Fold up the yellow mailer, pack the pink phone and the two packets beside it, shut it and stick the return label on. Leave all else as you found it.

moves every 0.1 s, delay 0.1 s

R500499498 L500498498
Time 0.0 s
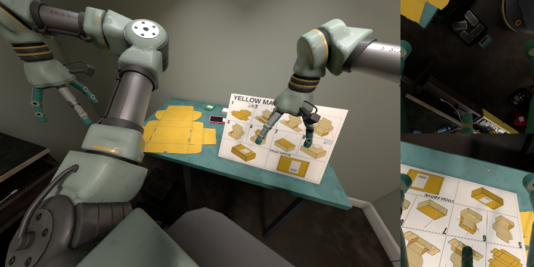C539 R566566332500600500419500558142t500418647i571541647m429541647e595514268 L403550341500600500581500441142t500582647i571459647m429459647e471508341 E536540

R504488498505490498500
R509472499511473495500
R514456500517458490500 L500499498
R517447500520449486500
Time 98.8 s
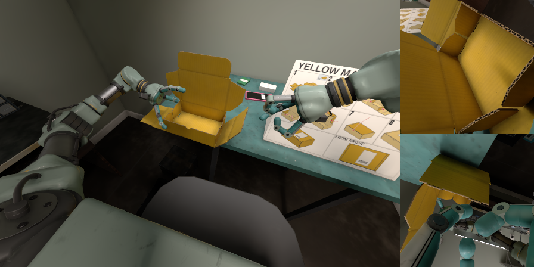C548 R552565326436571530449490415009t500500647i516509608m484509608e633557264 L479585363586537464450546427142t500598636i583452637m418452639e399572320 E517549

hold
Rt500496501i501501504m499501504
Rt500477506i508505521m491505521
Rt500453508i529517537m471517537
Rt500435501i543525533m457525533
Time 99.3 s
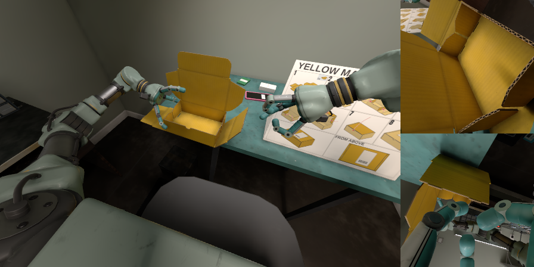C548 R552565326436571530449490415024t500486651i520512621m480512621e633556264 L479585363586537464450546427142t500598636i584452637m418452639e399572320 E517549

Rt500443494i546526517m455526517
hold
Rt500483494m486508499
Rm495503499
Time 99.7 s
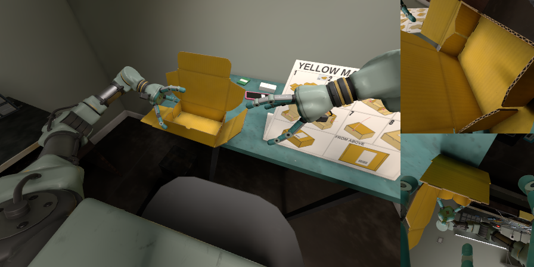C548 R552565326436571530449490415141t500423648i569540647m432539647e633556264 L479585363586537464450546427142t500598636i584452637m418452639e399572320 E517549

Rt500497499
R503502499507493498500t500509500i493496500m508495500
R509508500520480495500t500515500i490494500m511494500
R514513501533467491500t500512500i491495500m510494500
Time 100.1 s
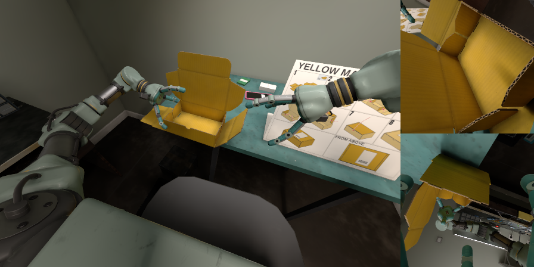C548 R552565326436570530452493413137t500424647i567538647m434538647e633556264 L479585363586537464450546427142t500598636i584452637m418452639e399572320 E517549

R516514502541460489500t500507499i491495499m509495499
R515513501545458488500t500505500i491495500m510494500
R512511499546459488500t500504500i491495500m510494500
R509512497548460488500t500506500i491495500m505497500
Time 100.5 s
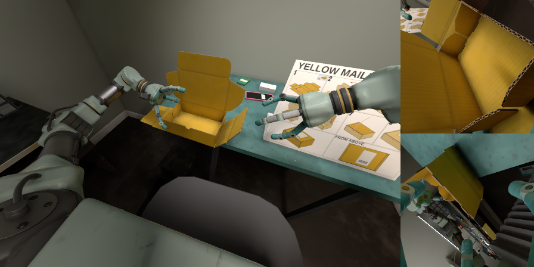C548 R556569327430565531492536407110t500435647i555532647m447531647e635561258 L479585363586537464450546427142t500598636i584452637m418452639e399572320 E517549

R506514495549461488500t500507500i496498500m504498500
R498524495548463488500t500508500i497498500m503498500
R489538496545467489500t500499500i496498500m505497500
R478547500538473491500t500507500i484491499m516491499
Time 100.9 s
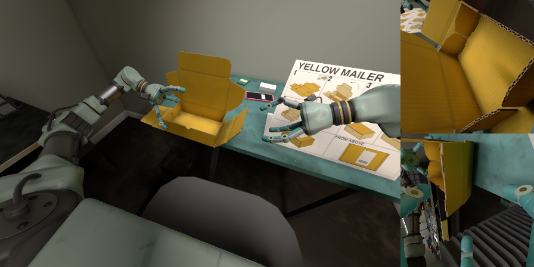C548 R558575326425558533533575443096t500443647i549528647m452528647e637566252 L479585363586537464450546427142t500598636i584452637m418452639e399572320 E517549

R469548504529481494500t500502500i498499500m501500500
R462540509520488497500t500502500i499500500m499500500
R457530514511494500500t500500499i507504500m493504500
R454519517t500501500
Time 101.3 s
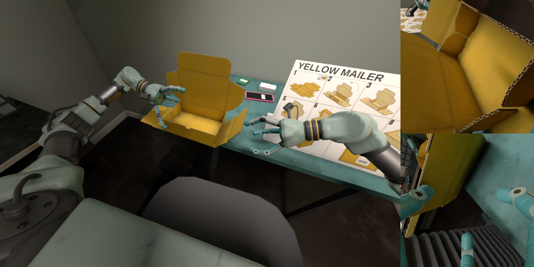C548 R548589327422552534547585477087t500445647i543525647m456525647e634577252 L479585363586537464450546427142t500598636i584452637m418452639e399572320 E517549

R453509519502500502500t500501500
R453501519500500498500
R453496518497500493500
R456493517494500486500
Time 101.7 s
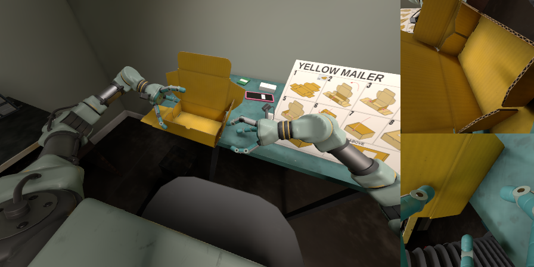C548 R533593334421551534547586480091t500446647i547527647m454527646e626583262 L479585363586537464450546427142t500598636i584452637m418452639e399572320 E517549

R462493514491500480500
R471495511490501475500
R479498508489501473500t500498500
R486500505488501471500
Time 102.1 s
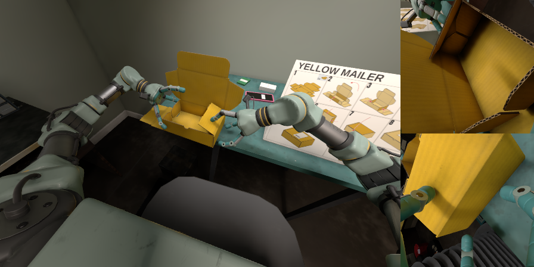C548 R522592338433569528563573473091t500447646i547527647m454527646e617574279 L479585363586538465450547427142t500598636i584452637m416451638e399572320 E517549

R489501504488500471500
R493501502490500475500
R496501501
hold
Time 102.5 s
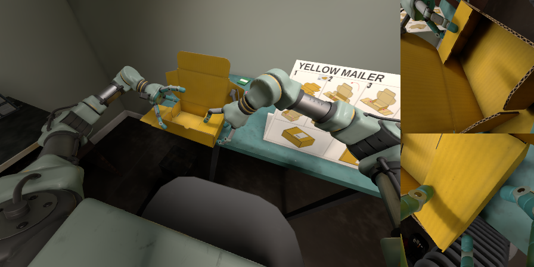C548 R519593340456588519581548466092t500445646i547527647m454527646e606556292 L479585363586537465450547427142t500598636i584452637m416451638e399572320 E517549

Rt500501501
hold
hold
hold
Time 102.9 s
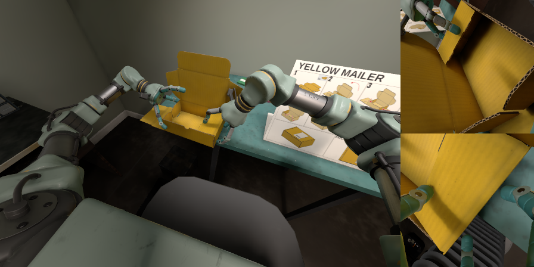C548 R519593340459590518582545465092t500445647i547527647m454527646e603553294 L479585363586537465450546427142t500598636i584452637m416451638e399572320 E517549

R500500498499500499500t500499500i496498500m504498500
R501501498499500498500t500499500i490494500m511494500
R501501498498500497500i490494500
R501502498498500495500i490494500m510494500
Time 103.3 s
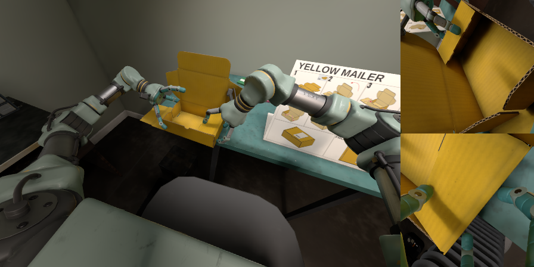C548 R519593340460590517583543464084t500444647i541524647m460523646e603552295 L479585363586537465450546427142t500598636i584452637m416451638e399572320 E517549

R501502499497500494500i490494500m510494500
R501502499497500494500i490494500m510494500
R501503498497500494500i490494500m510494500
R501502498497500494500i489493500m510494500
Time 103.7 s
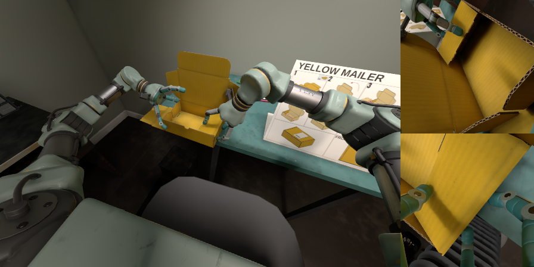C548 R520594339466593514585537463069t500444647i531519647m470518647e601550296 L479585363586537465450546427142t500598636i584452637m416451638e399572320 E517549

R500502499498500493500i489493500m511493500
R500502499497500493500i489492500m511493500
R500502499498500493500i488491499m512492499
R500502499497500494500i490492499
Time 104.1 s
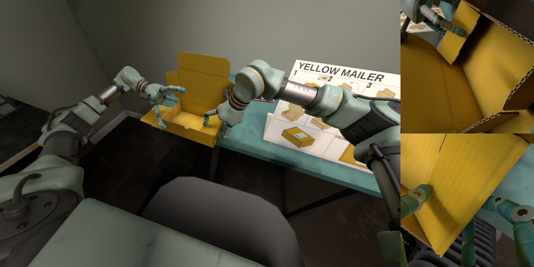C548 R520595339473595512588530462055t500443647i521514648m480514648e598547298 L479585363586537465450546427142t500598636i584452637m416451638e399572320 E517549

R500503499498500494500t500508500i493493495m507494495
R499502499497500494500i495495495
R500502499497500494500t500510499i494494495m506494496
R500501499497499494500
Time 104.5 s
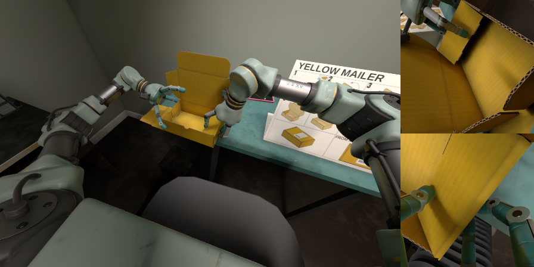C548 R521596339480597509589522461042t500447647i514511645m486510645e594544299 L479585363586537465450546427142t500598636i584452637m416451638e399572320 E517549

R501501498498499494500
R501501498498500494500
R501501498498500494500t500506500i496496499
R501501498497500494500
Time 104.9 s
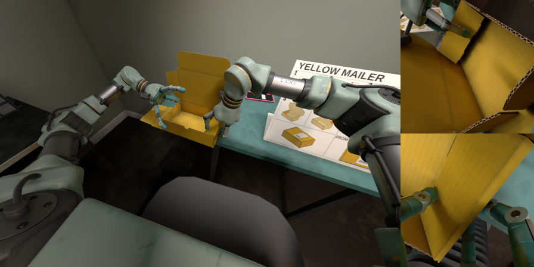C548 R521596339486599506591515461035t500451646i512508644m489508644e591541301 L479585363586537465450546427142t500598636i584452637m416451638e399572320 E517549

R501501498497500494500t500506500m503497499
R501501498497500494500t500505500i497497499m504497499
R501500498498500494500t500505500i497497499m504497499
R501499499498500494500t500506499i496496498m505496498
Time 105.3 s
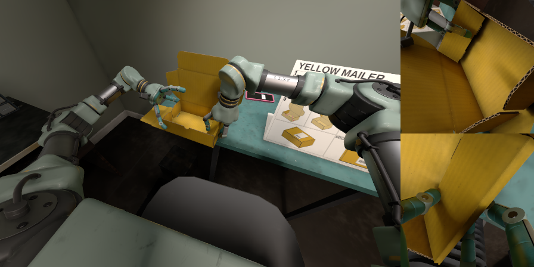C548 R521597339493600503591508460029t500455646i509507644m491507644e588538302 L479585363586537465450546427142t500598636i584452637m416451638e399572320 E517549

R501499499498500494500t500506499i494495498m505496498
R501498498498500495500t500507499i494495498m506495498
Rt500508499i492495497m507495497
R502498498499500498500t500509499i491494496m509494496
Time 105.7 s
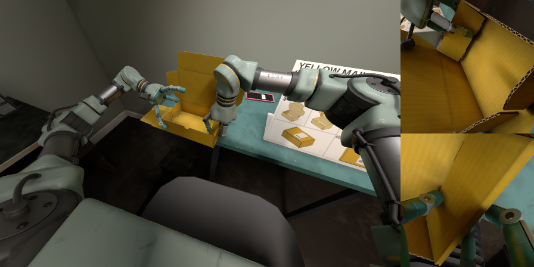C548 R522597338499600500592501460023t500458646i507505644m494505644e584536303 L480585363586537464450546427142t500598636i584452637m416451638e399572320 E517549

R502498498t500509498i489493494m511493494
R502497498t500510498i488492493m512492493
Rt500510498i486492492m514492492
R501497499t500509498i485492491m515492491
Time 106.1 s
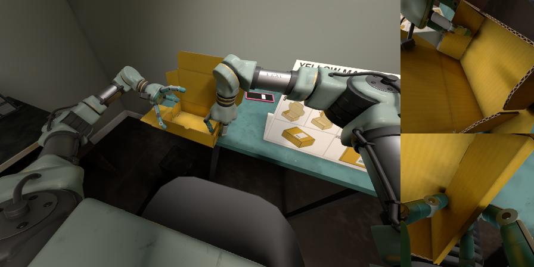C548 R522597338500600500592500460015t500465645i506502644m494502644e583535303 L480585363586537464450546427142t500598636i584452637m416451638e399572320 E517549

Rt500509498i483492490m517492490
Rt500509498i481491489m519491489
Rt500509498i480491488m520491488
Rt500509497i478490486m522490486
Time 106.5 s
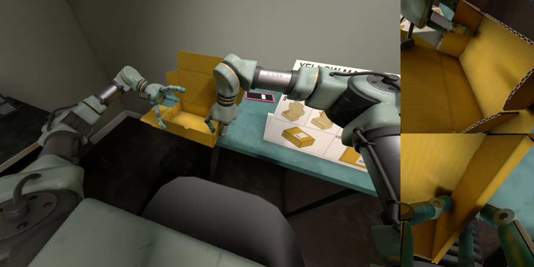C548 R523597338500600499592499460010t500472644i505500645m495500645e584535303 L479585363586537464449546427142t500599636i584452637m416451638e399572320 E517549

Rt500510497i476490484m524490484
Rt500510497i475489483m526489483
Rt500509496i473489481m527489481
Rt500510496i471488480m529488480
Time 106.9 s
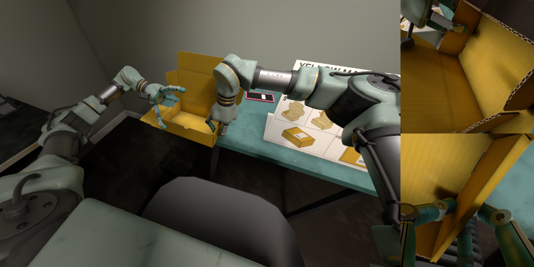C548 R523596338500600499592499460006t500477643i505498646m495498646e584535303 L479585363586538465449546427142t500599635i584452637m416451637e399572320 E517549

R502498499t500511495i470488478m530488478 L505499496
R507498497t500512495i469487476m531488476 L510498495
R514499496501499501500t500514494i468487474m532487474 L517498492500499500500
R521499494501498501500t500515493i467487473m533487473 L524498490
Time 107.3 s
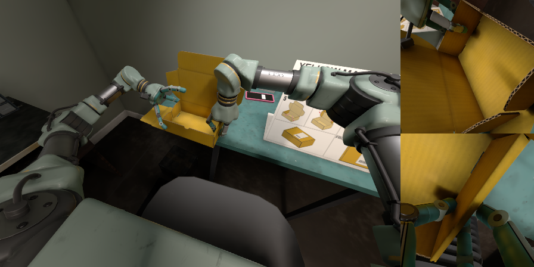C548 R524596338501600499592499460007t500477644i505497647m495497647e584535303 L480585362586538465449546427142t500599635i584452637m416451637e400572320 E517549

R527499493t500516493i467486472m534486472 L529499488499498500500
R531499492500498500500i466486471m534486471e526505490 L532499487499498499500
R532499492500498500500e526504489 L533499486499498499500
R532499492500498500500 L533498487500498499500
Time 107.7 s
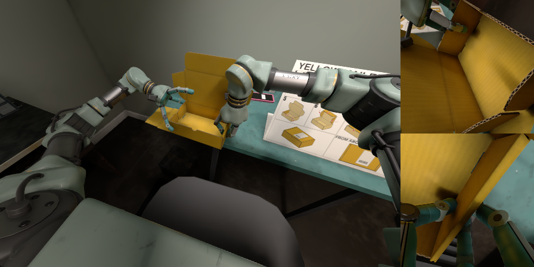C548 R532596336500600500592500462006t500478644i505497647m495497647e591535300 L488586360586538466451546426142t500599635i584452637m416451637e401574320 E517549

R529499492 L530498488
R524499493500498501500 L526498489
R518499494t500516492 L520498491499499499500
hold
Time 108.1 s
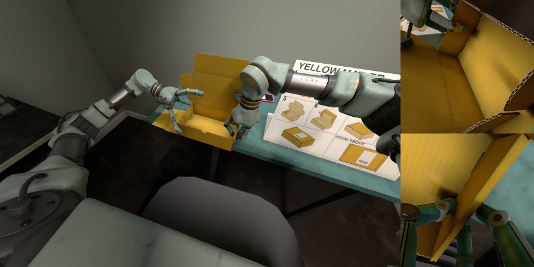C548 R541596334500600500593500464006t500478644i505497647m495497647e599535296 L496585357587538468452546426142t500599635i584452637m416451637e403576321 E517549

hold
L504499497
hold
hold
Lt500499501m501501501
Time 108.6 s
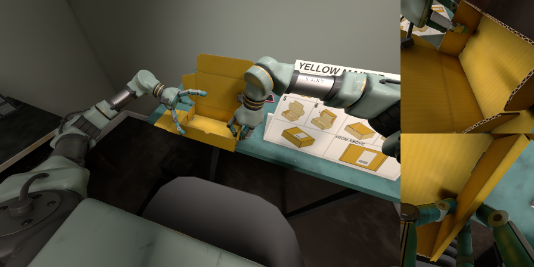C548 R543596333500600499593500464006t500478644i505497647m495497647e602535295 L498585356587538468452546425142t500599635i584452637m416451637e404577321 E517549

Lt500499500m500500501
Lt500501499i501499499m499499499
Lt500503498i503498498m498499498
Lt500504496i504497496m498499497
Lt500508493i509495493m492495493
Lt500508493i510495493m489494491
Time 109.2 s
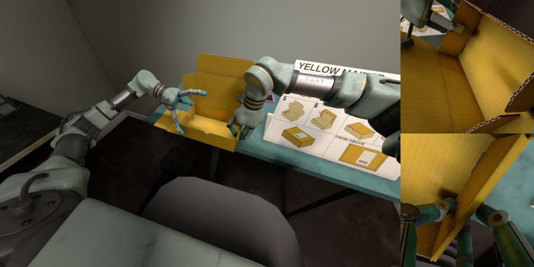C548 R543596333500600499593500464006t500477644i505497647m495497647e601535295 L499585356587537468452546425142t500603632i586450636m413449635e404577321 E517549

Lt500505496m491495493
Lm496498497
Lt500501499
L497498500501500501500m501501501
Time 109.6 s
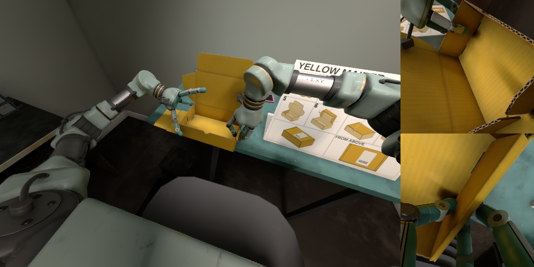C548 R542596333500600500593500464006t500477644i505497647m495497647e601535295 L499585356587537468453546425142t500609627i596445629m403444627e404577321 E517549

L490498503501501502500
L484497505502502504500
L481497506502503504500
L479494506503503506500
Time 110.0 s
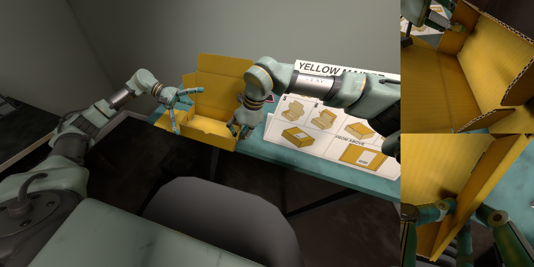C548 R542596333500600500593500464006t500477644i505497647m495497647e601535295 L496585357586539467451546426142t500609627i596445629m405445629e403576321 E517549

L476490507504502509500
L473481509505502514500
L471473511507501518500
L475473509507500518500
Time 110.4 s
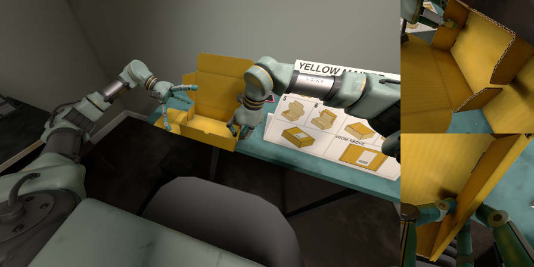C548 R542596333500600500593500464006t500477644i505497647m495497647e602535295 L488582360580549467444543429142t500609627i596445629m405445629e401570322 E517549

L483480505
hold
hold
hold
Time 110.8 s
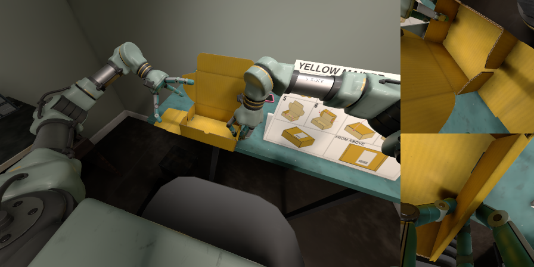C548 R542596333500600500593500464007t500477644i505497647m495497647e601535295 L482577362573561470439539431142t500609627i596445629m405445629e400560324 E517549

hold
hold
hold
L502498498
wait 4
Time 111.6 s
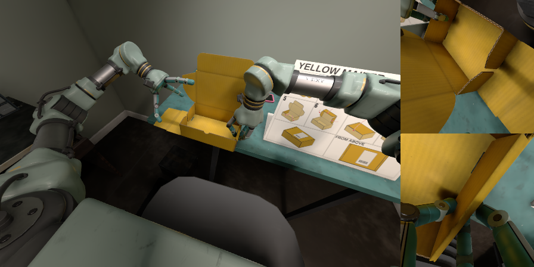C548 R542596333500600500593500464007t500477644i505497647m495497647e602535295 L482577362573561470439539431142t500609627i596445629m405445629e400560324 E517549

Lt500494505i496502503m503502503
Lt500466522i480510516m518511516
Lt500433529i448526527m550529528
Lt500406518i432534524m566539524
Lt500397489i439531513m560535513
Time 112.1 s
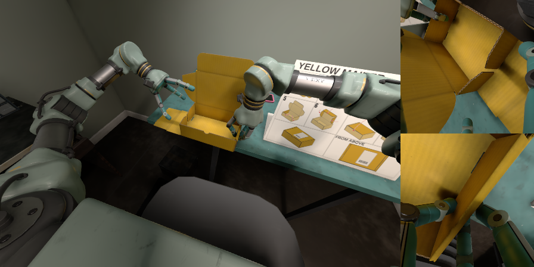C548 R542596333500600500593500464007t500477644i505497647m495497647e602535295 L482577362573561470439539431131t500563654i567459649m431461649e400560324 E517549

Lt500421474m538522502
Ri467486471m533486471 Lt500459479i482510499
Ri468486471 Lt500488492i492505498m508505498
Rm532486471 Lt500504502i488509490m508504492
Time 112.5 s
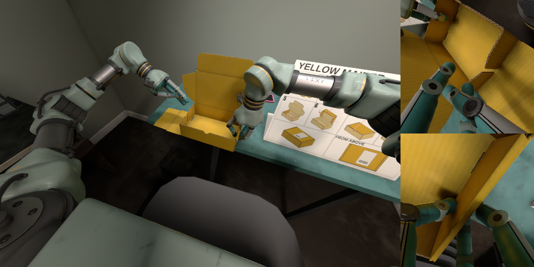C548 R542596333500600500593500464007t500477644i505497647m495497647e602535295 L482577362573561470439539431035t500471634i518484657m480489656e400560324 E517549

Ri469486471m531487471 Lt500519511i494507475m507504476
Ri470487472 Lt500525512i499505460m501500460
Ri471487472m530487472 Lt500522509i506500464m496497464
Rm529487472 Lt500515507i506495473
